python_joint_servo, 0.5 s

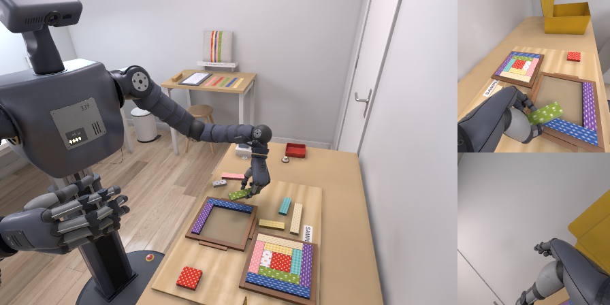R joints 17 24 11 124 -95 52 -131, 494 -165 482, 10 99 5, 96 -11 26, 96, tips 15 -12 123, 21 106 124, 4 106 125, -13 107 122, -28 104 102. L joints 15 37 1 88 68 -93 -21, 461 336 98, -39 -22 -89, -81 54 22, 14, tips 16 -26 125, 16 -66 125, 6 -45 63, -10 -43 56, -22 -42 51. Torso joints 778. Base. Camera 860 -313 751, -50 69 -53, 82 57 -3
right.servo_j([0.293, 0.419, 0.200, 2.170, -1.651, 0.913, -2.280])
right.gripper.move(0.096)
right.move_thumb(0.015, -0.012, 0.123)
right.move_index(0.021, 0.106, 0.124)
right.move_middle(0.004, 0.106, 0.125)
right.move_ring(-0.013, 0.107, 0.122)
right.move_little(-0.028, 0.104, 0.102)
left.servo_j([0.256, 0.652, 0.020, 1.540, 1.178, -1.625, -0.360])
left.gripper.move(0.014)
left.move_thumb(0.016, -0.026, 0.125)
left.move_index(0.016, -0.066, 0.125)
left.move_middle(0.006, -0.045, 0.063)
left.move_ring(-0.010, -0.043, 0.056)
left.move_little(-0.022, -0.042, 0.051)
torso.move(0.778)
base.move(0.000, 0.000, 0.000)

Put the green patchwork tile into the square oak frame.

left.servo_j([0.331, 0.638, -0.147, 1.550, 1.209, -1.747, -0.552])
left.gripper.move(0.000)
left.move_thumb(0.017, -0.036, 0.122)
left.move_index(0.017, -0.057, 0.123)
left.move_middle(0.006, -0.045, 0.062)
left.move_ring(-0.010, -0.044, 0.055)
left.move_little(-0.021, -0.041, 0.052)
